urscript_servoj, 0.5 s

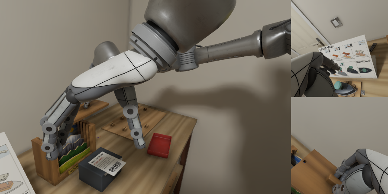R joints 49 53 -51 83 33 -77 73, 764 -442 246, -3 -8 -100, 82 -57 2, 11, tips 17 42 135, 27 70 137, 7 70 137, -11 78 131. L joints 108 35 -102 86 -105 59 -97, 675 -17 370, 0 0 -100, -100 0 0, 104, tips 9 10 133, 25 -112 135, 6 -113 135, -11 -113 131. Torso joints 897. Base. Camera 662 222 534, -20 -92 -35, -98 18 9
servoj([0.8543, 0.9291, -0.8909, 1.4400, 0.5715, -1.3466, 1.2676]) # right
rq_move(227) # right
set_thumb([0.017, 0.042, 0.135]) # right
set_index([0.027, 0.070, 0.137]) # right
set_middle([0.007, 0.070, 0.137]) # right
set_ring([-0.011, 0.078, 0.131]) # right
servoj([1.8766, 0.6034, -1.7733, 1.4990, -1.8372, 1.0231, -1.7014]) # left
rq_move(0) # left
set_thumb([0.009, 0.010, 0.133]) # left
set_index([0.025, -0.112, 0.135]) # left
set_middle([0.006, -0.113, 0.135]) # left
set_ring([-0.011, -0.113, 0.131]) # left
set_torso([0.897])
set_base([0.000, 0.000, 0.0000])

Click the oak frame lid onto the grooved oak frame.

servoj([0.9533, 0.7239, -0.9498, 1.1508, 0.5193, -1.2665, 1.2517]) # right
rq_move(255) # right
set_thumb([0.019, 0.054, 0.131]) # right
set_index([0.026, 0.064, 0.136]) # right
set_middle([0.007, 0.064, 0.135]) # right
servoj([1.8787, 0.6018, -1.7728, 1.5014, -1.8375, 1.0253, -1.6977]) # left
set_base([0.000, 0.000, -0.0003])
